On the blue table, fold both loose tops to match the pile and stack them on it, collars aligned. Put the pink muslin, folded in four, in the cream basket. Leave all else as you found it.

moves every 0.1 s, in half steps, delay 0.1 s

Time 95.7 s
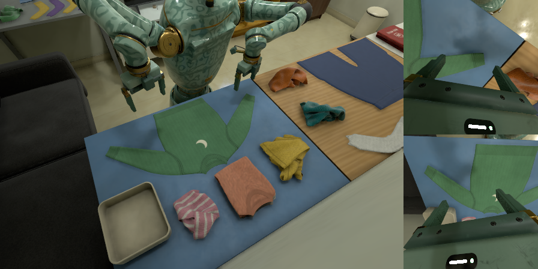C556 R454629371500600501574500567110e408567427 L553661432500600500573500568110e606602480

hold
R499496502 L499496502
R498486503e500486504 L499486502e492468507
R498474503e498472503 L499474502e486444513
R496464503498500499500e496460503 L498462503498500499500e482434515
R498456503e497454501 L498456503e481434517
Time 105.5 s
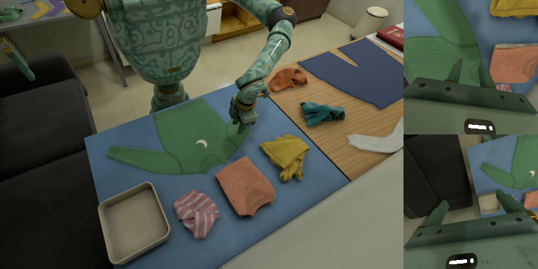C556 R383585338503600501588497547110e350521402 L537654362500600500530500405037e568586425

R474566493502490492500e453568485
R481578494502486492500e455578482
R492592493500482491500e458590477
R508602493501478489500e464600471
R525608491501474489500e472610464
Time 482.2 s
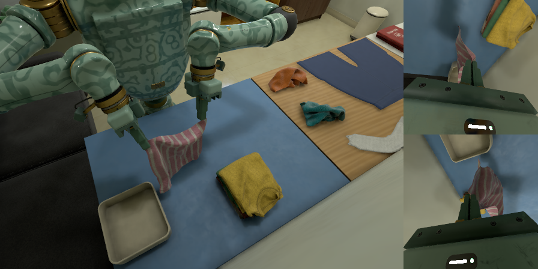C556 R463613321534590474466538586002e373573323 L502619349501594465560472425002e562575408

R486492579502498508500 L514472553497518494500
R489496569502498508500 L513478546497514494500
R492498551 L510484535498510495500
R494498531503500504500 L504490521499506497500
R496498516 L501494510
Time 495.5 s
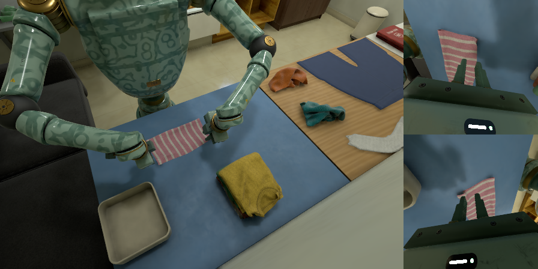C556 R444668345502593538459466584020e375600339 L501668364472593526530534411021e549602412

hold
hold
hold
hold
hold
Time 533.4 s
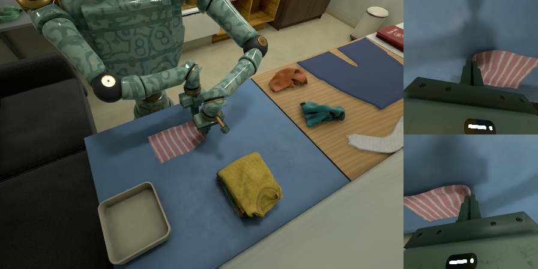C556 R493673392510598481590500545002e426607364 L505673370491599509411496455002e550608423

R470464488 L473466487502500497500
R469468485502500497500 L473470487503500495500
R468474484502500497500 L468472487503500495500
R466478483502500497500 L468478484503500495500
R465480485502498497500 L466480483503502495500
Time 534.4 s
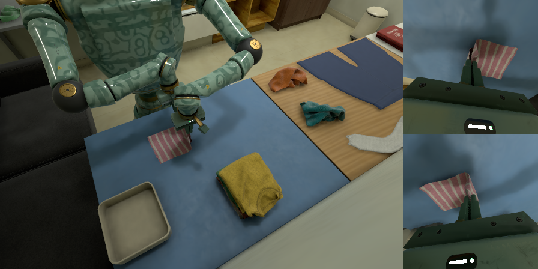C556 R475661382519597485588490546002e405602348 L488662362500599514411506456002e538602403

R461506483503498495500 L462504481502500492500
R461510483504498493500 L463510484503500490500
R462514481504498493500 L461514483504502493500
R464518482504498493500 L464516482504502493500
R466520483504498493500 L466518483502500492500
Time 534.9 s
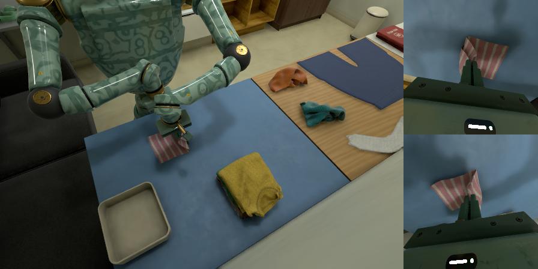C556 R465664377525596489586483547002e388606345 L477664356507598517411514457002e525602395

R468520484504498493500 L468520484502500492500
R468524484504498493500 L467522486502502492500
R469528485504498493500 L469526485502502492500
R471530486504498493500 L471530486504500493500
R473532487505498491500 L473532487504500493500
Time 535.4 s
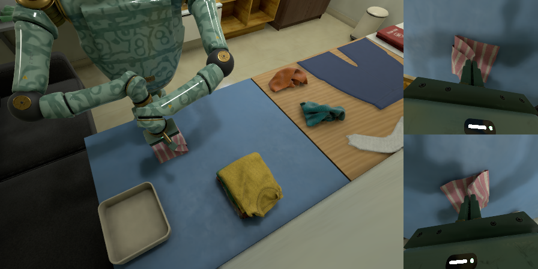C556 R457670373531595493584476548002e373609347 L469670352514597520412522458002e510604390

R475534488505498491500 L475532488502502492500
R476536489504498493500 L478534490502502492500
R482532492502500492500 L482532492501502494500
R486528492501500494500 L486528492501500494500
R491520495502498497500 L491520495
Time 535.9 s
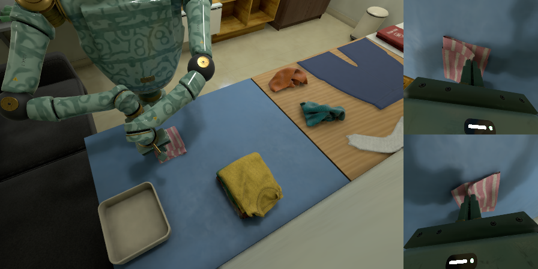C556 R451679370538592497582468548002e362612351 L463679349520595524413529460002e496607389

R495514497 L495512497499500497500
R497506501501500498500
L498502499
hold
hold
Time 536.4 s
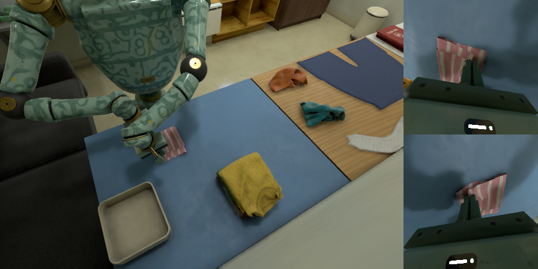C556 R450682370540592498581466548002e360613351 L462682349522595524414530460002e493608389

R500500500 L500500500
R498502499501500498500 L498502499501502498500
R497506498 L494504499502502497500
R492508498502498497504 L492506498502500497504
R493506496502498497500 L493506496502500497500
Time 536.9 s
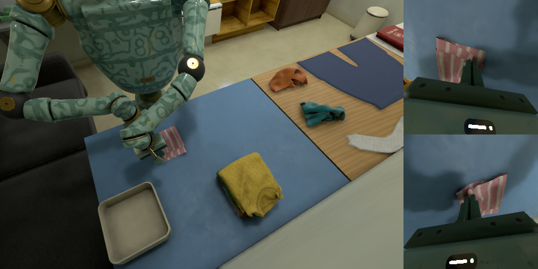C556 R449683369540591498580465548003e359613352 L462683348524594525414532461002e489608389

R495504497502500497506 L495504497502502497506
R497500498501500498500 L494500499
R496498500500500500505 L496498500500500500505
R496498500 L497496498
R496498500 L497496498
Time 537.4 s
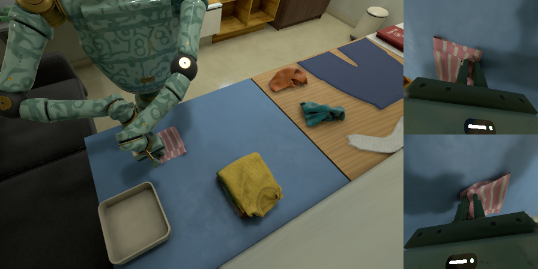C556 R448683369542591500579463548013e357613352 L460683348525593526414534462013e484607389

R493498496 L493496496
R490496494500500500503 L490498494500500500503
R483496493 L483496493
R482496492 L481494494
R482492492499500502500 L482490492499500502500
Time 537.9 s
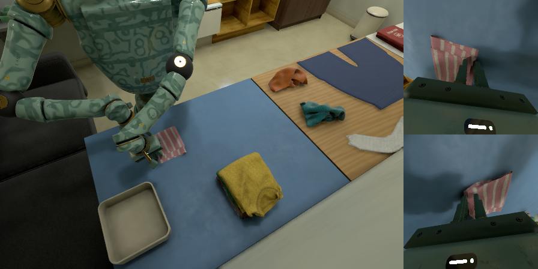C556 R445683367542591500580463548016e353611352 L457683346525593526414534462016e478606390

R485484494498500503500 L486486492498500503500
R490472494496502507500 L488474493496498507500
R493460496495502509504 L493460496494496510503
R498454499494502510500 L508452502492490514500
R503456499495502513500e527474476 L526450507490482517500
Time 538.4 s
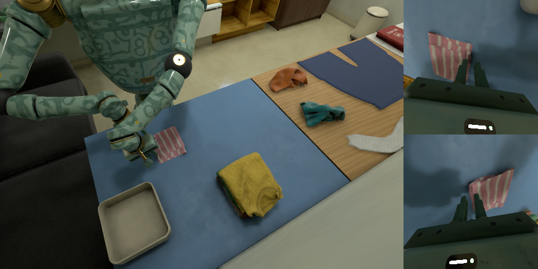C556 R442676366538593496582469549020e353607350 L454676344519595523413527459019e488604388

R509458500495504513500 L553450516489474519500
R515460502493504512504 L574450523489472519500
R519468503493502512500 L585454529489472519500
R521478503496502511500 L584460530490470517500
R521490503497502510500 L577472531494466510500
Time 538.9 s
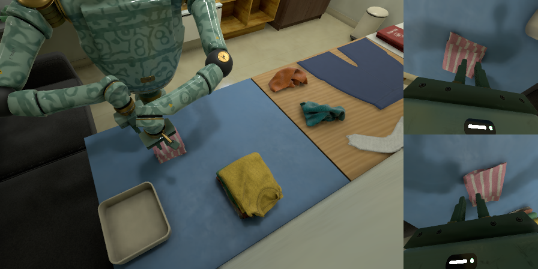C556 R445666366527596491586481548024e364602344 L470663349498599513422507438019e524603395

R521496503498502508500 L569480532497464505500
R524500502499502506500 L564484533501464503500
R526500503499502506503 L564486533502464501500
R527500506501500507500 L564486533500462500500
R529500505500500509500 L563488535500462500500
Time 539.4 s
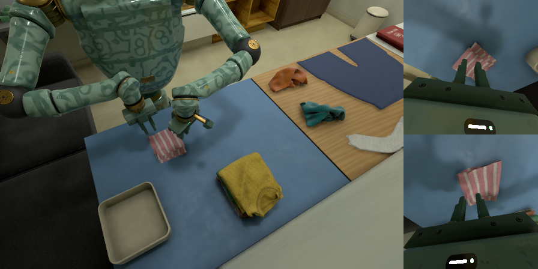C556 R451665366520597489588488547027e376601343 L488658358491599508446502416019e543600407

R532500504499502506500 L561488534500464500500
R532502504499502506500 L560490536500464500500e547494556
R534502505501500507500 L560492536500464500500
R536502506499500506500 L559492537500464500500
R540502506499502506500 L559494537500462500500
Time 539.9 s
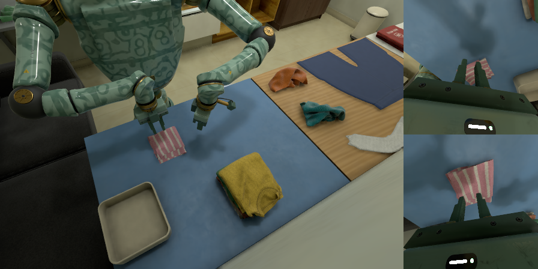C556 R460666367513599489589494546027e389601343 L505655367489599503478501402019e556597423

R540504506499502506500 L554496539501464503500
R538504505499500506500 L549496536501468503500
R532504504500500504500 L542496532500472500500
R523504504501500503500 L529498523500480500500
R514502503501500503500 L517500514500488500500
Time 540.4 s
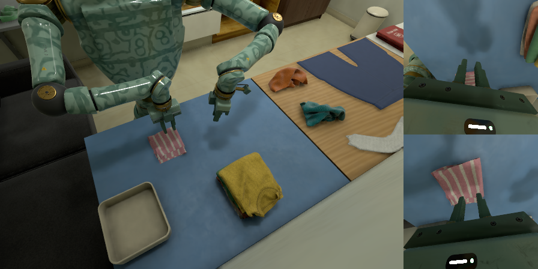C556 R470667368507599488589499545027e401600346 L518654376488599499508500400019e564594437

R506500501 L508500507
hold
hold
hold
hold
R502504501497502501500
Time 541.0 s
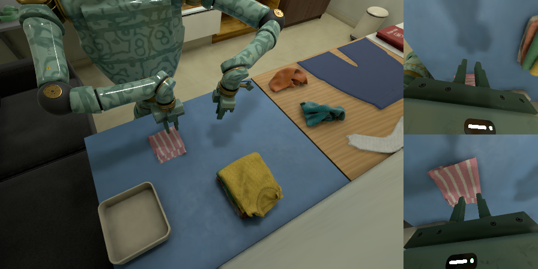C556 R471668368506599488589500545027e402600346 L519654377488599499511500401019e564593439

R505508503
R510516506495500502500
R514522508491500504500
R514528508490502506500
R514534508490502506500
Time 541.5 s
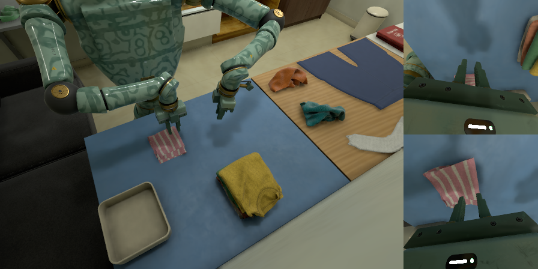C556 R473672369504598483590504544027e408603349 L519654377488599499511500401019e564593439

R510538503491502504500
R506538501492502502500
R503534499
R500530500
R500522500
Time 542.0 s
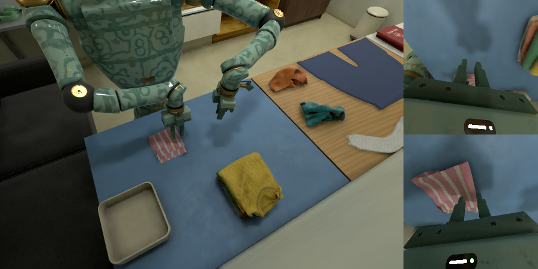C556 R475681370500597477590510542027e412608354 L519654377488599499511500401019e564593439

R500514500
hold
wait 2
R499500502
R500502500
R500504500
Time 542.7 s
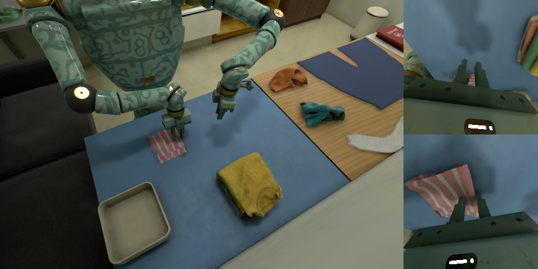C556 R475684370501597477590510542027e412609355 L519654377488599499511500401019e564593439

R498506499
R498506499
R498504499
R500504500
R500506500
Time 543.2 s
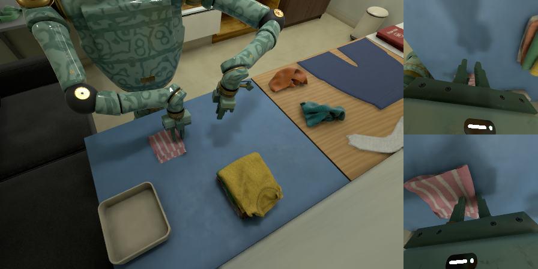C556 R475686369501597477590510542027e411610355 L519654377488599499511500401019e564593439

R500506500499500502495
R498506499
hold
R498504499
R498504499500500500496
